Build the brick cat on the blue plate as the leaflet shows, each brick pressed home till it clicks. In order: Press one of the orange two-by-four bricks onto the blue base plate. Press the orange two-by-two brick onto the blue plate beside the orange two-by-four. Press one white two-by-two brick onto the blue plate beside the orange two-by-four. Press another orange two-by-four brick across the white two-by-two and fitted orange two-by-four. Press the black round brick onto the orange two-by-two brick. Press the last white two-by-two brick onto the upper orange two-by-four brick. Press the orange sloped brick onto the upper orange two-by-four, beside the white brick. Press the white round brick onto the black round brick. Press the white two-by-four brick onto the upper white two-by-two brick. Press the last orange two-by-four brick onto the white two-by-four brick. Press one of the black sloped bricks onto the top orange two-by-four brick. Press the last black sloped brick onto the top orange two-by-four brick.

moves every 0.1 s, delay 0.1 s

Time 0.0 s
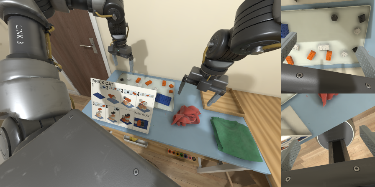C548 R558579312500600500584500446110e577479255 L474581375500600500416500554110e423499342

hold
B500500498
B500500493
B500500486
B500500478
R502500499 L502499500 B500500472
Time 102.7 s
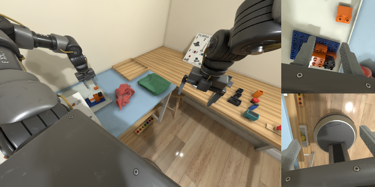C548 R558579312500600500584500446110e578479255 L407624381500600499577500564046e388522334

L497512523
L498510514501498500500
L499506506
hold
hold
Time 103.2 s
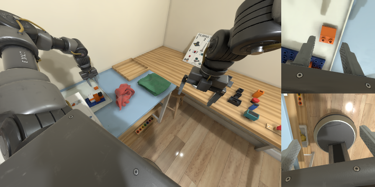C548 R558579312500600500584500446110e578479255 L406629390500600499574500567046e393525339

hold
L500500500
L500501500
L500505500
L500510500
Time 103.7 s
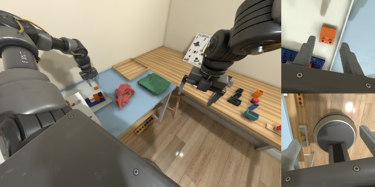C548 R558579312500600500584500446110e578479255 L406630390500600500574500567046e393525339

L500515500500501500500
L500517499
L500516499
L500512500
L500507500
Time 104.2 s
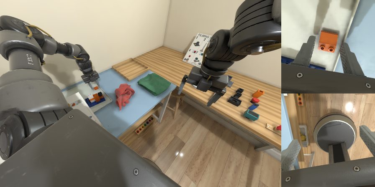C548 R558579312500600500584500446110e578479255 L406638390500600499575500566046e394530342

hold
hold
L500499499500501500460
L500499499500501500460
L500500500500500500460
L500500500500500500468
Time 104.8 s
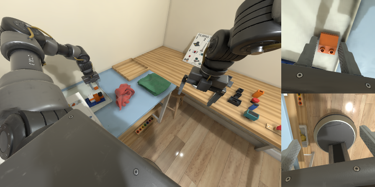C548 R558579312500600500584500446110e578479255 L406639390500600500575500566031e394530342

hold
hold
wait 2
L501493498501503501500
L502486495501508501500
L505480490500516500500
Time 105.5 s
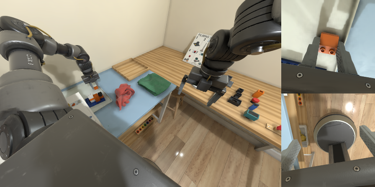C548 R558579312500600500584500446110e578479255 L406636389500600500579500561030e393528340

L506478485499524500500
L507478481499531500500
L509478478500537500500
L510479477500539500500
L509481477499539500500
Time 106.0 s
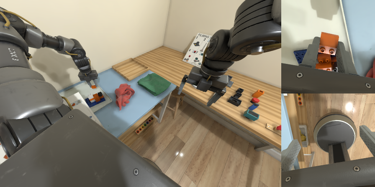C548 R558579312500600500584500446110e578479255 L410625379500600501600500507030e390517333

L509485476499539500500
L509488476499539500500
L509492477499539500500
L509495478500538500500
L508499480500533500500e502489494
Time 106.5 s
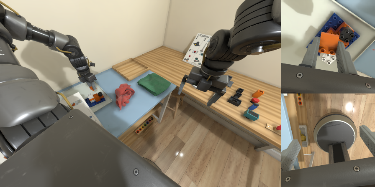C548 R558579312500600500584500446110e577479255 L415619367499600500579501439030e390507327

L507502483499528499500e502493497
L505504488499520499500
L503505493500512500500
L501503496500506500500
hold
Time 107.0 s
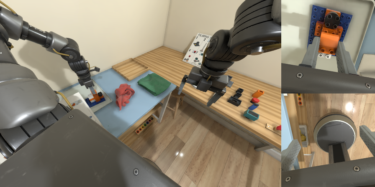C548 R558579312500600500584500446110e578479255 L417621361500600500555500417030e391506327

hold
hold
L501502501
L501504501
L500507500
L500509499
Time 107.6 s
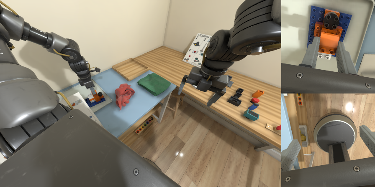C548 R558579312500600500584500446110e578479255 L418622361500600500555500417030e390507328

L500509499
L499508499
L499506500
L500504500
L501504499
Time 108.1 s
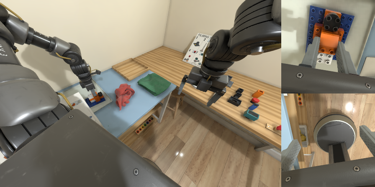C548 R558579312500600500584500446110e578479255 L417626361500600500555500417030e390510329

L500505499
L500506500
L500507500
L500509500
L500509500
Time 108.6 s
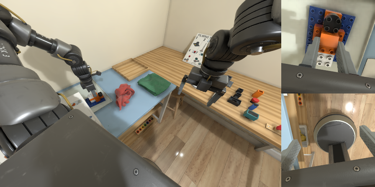C548 R557579312500600500584500446110e577479256 L417628361500600500555500417030e390512331

hold
hold
L500504500
L500500500
hold
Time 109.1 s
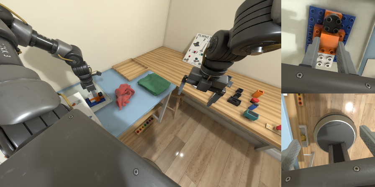C548 R557580312500600500584500446110e577479255 L417628361500600500555500417030e390511330

L500499500
hold
hold
L500500500500500500516
hold
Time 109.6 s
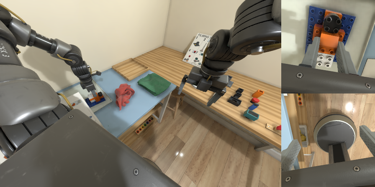C548 R558579312500600500584500446110e578479255 L417628361500600500555500417030e390511330

hold
hold
hold
hold
L499489498
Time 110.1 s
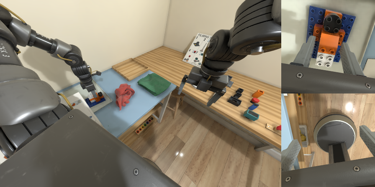C548 R558579312500600500584500446110e578479255 L417628361500600500555500417046e390511330

L496479496500499500500
L489477490500496500500
L480481482500493500500
L469487473500490500500e485483467
L460491466500487500500e485482462
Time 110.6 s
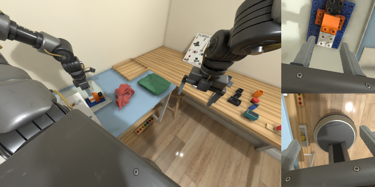C548 R557579312500600500584500446110e577479255 L409618353500600500563500422046e385502318

L455495462500485500500
L453498460500484501500
L453501459499484501500
L452503459499484500500
L451505459500484500500
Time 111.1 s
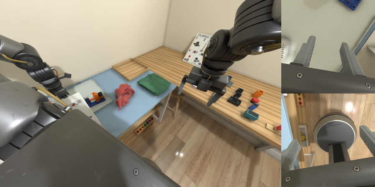C548 R558579312500600500584500446110e578479255 L384617332500600500583500444046e377496296

L452507459500484500500
L452509458500484501500
L453510459499485501500
L451510459499484501500
L451510459500484500500
